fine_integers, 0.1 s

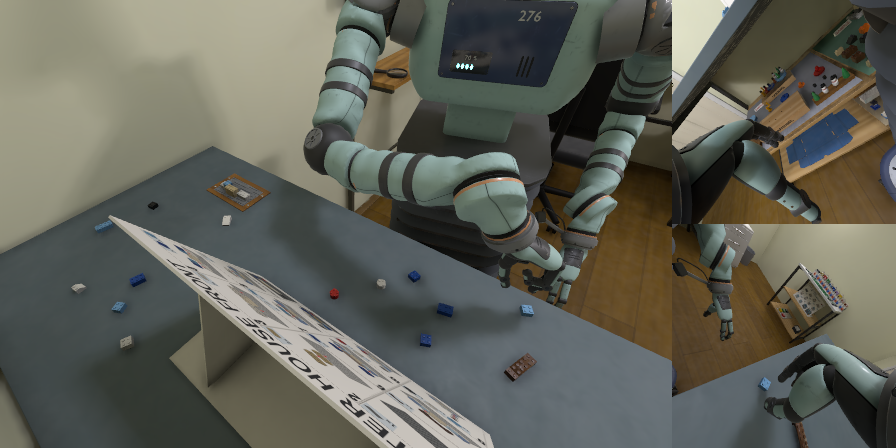R 393 121 865, -1 -1 -100, -13 99 -1, 14, tips 13 21 104, 13 58 105, 5 37 62. L 175 252 640, 0 0 -100, -100 0 0, 81, tips 13 10 103, 18 -89 104, 3 -90 105. Base. Camera 777 -2 1286, -66 -31 -68, -40 92 -4
39260,12137,86485,2033,-31289,159,1424,1273,2065,10386,1313,5831,10513,517,3669,6213,17457,25153,64016,22183,-22191,-50,8060,1272,1032,10332,1782,-8903,10426,346,-8951,10525,0,0,0

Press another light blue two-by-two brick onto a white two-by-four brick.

39651,14519,84927,2857,-31284,15,1435,1286,2047,10388,1310,5781,10508,505,3689,6163,17452,25146,64024,22185,-22199,-46,8060,1272,1032,10332,1782,-8903,10426,346,-8952,10525,-7,-3,3
